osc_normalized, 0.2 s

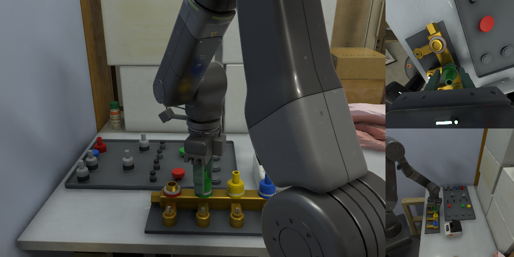R 422 17 824, 0 0 -100, 77 -64 0, 47. Base. Camera -186 249 1228, 87 -30 -39, -33 -94 -1

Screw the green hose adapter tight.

[-0.002, 0.002, -0.002, 0.005, -0.001, 0.666, 0.15, 0.000, 0.000, 0.000]
